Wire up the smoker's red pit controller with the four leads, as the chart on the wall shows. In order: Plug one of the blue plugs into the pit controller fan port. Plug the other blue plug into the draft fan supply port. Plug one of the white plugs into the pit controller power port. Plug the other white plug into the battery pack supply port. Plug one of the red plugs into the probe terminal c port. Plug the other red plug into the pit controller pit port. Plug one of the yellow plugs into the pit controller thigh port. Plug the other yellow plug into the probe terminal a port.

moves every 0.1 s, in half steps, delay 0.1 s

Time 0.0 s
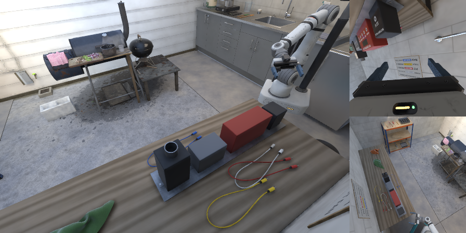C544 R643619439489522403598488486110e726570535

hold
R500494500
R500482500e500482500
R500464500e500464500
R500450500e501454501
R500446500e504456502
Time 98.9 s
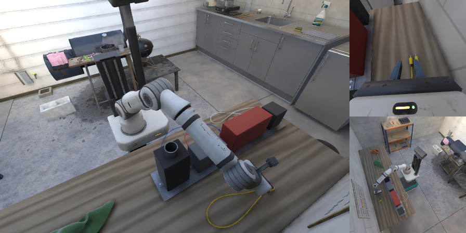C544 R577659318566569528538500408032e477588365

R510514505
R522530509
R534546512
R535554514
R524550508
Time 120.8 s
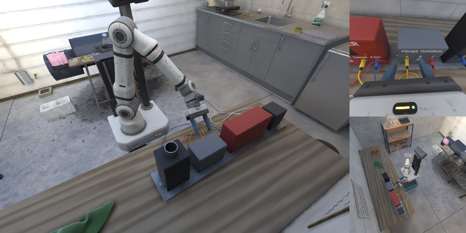C544 R524649375532561428414486450060e435550421

R476424539
R479432533
R485448525
R490466518
R495482510
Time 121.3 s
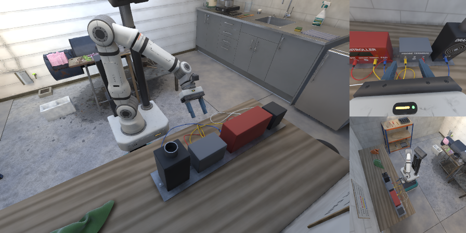C544 R519632384532561427414486451060e420549422

hold
hold
hold
hold
hold
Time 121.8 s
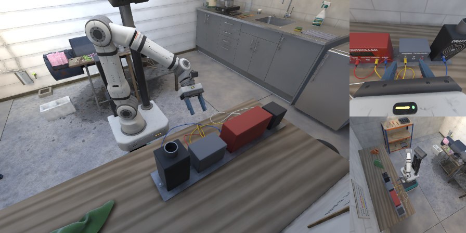C544 R519631385532561427414486451060e419549422

hold
hold
hold
hold
hold
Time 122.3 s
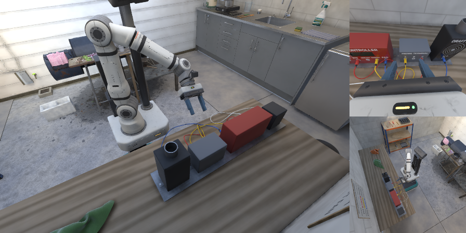C544 R519631385532561427414486451060e419549422

done
